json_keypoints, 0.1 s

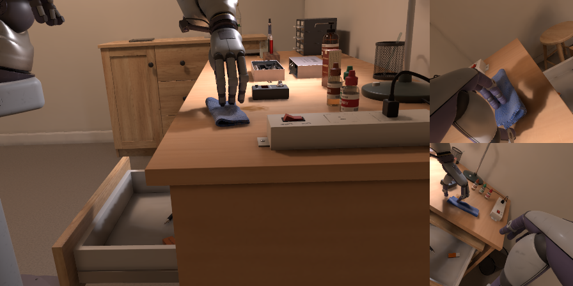R 486 177 946, 8 11 -99, 62 77 14, 106, tips 16 -12 136, 28 115 137, 6 116 138, -18 116 134. L 467 553 774, 9 -5 -99, -91 40 -10, 44, tips 16 -21 137, 25 -81 138, 6 -82 138, -15 -82 134. Camera 1140 126 942, -81 48 -32, 52 85 -5
{"right": {"points": [476.6, 164.0, 1064.6, 447.6, 128.5, 937.1, 525.2, 225.8, 954.3], "thumb": [16.4, -12.2, 135.7], "index": [28.4, 114.7, 137.3], "middle": [5.5, 115.8, 137.9], "ring": [-17.6, 115.8, 133.9]}, "left": {"points": [456.3, 558.5, 893.3, 438.1, 565.6, 770.6, 496.5, 539.7, 777.3], "thumb": [16.1, -20.9, 136.7], "index": [25.2, -81.5, 138.1], "middle": [5.5, -81.7, 137.7], "ring": [-14.6, -82.1, 134.0]}}

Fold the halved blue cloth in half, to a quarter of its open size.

{"right": {"points": [476.8, 164.0, 1064.4, 447.8, 128.5, 937.0, 525.4, 225.7, 954.1]}, "left": {"points": [456.1, 558.2, 885.3, 437.8, 565.8, 762.5, 496.9, 539.6, 769.3], "thumb": [16.3, -21.5, 136.7], "index": [25.1, -81.6, 138.0], "middle": [5.5, -81.8, 137.7], "ring": [-14.5, -82.7, 134.0]}}
